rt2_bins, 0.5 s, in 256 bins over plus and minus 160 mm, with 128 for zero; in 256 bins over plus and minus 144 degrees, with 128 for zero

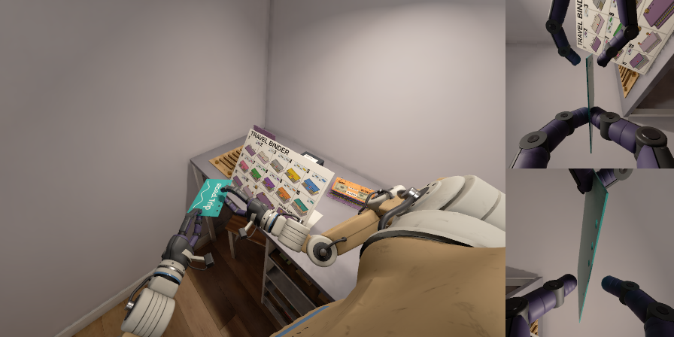R 447 -255 229, 96 27 3, -3 -3 100, 24, tips 0 -21 146, 0 20 146. L 432 -157 230, 65 -76 -5, -9 -1 -100, 0, tips 0 6 144, 0 -5 145. Base. Head -40 39. Camera 80 -58 670, 59 -50 -63, -65 -76 0

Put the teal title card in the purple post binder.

0 114 124 128 128 129 129 207 128 128 128 128 128 128 129 128 128 131 125 128 255 128 128 128 128 128 128 128 128 128 128 128
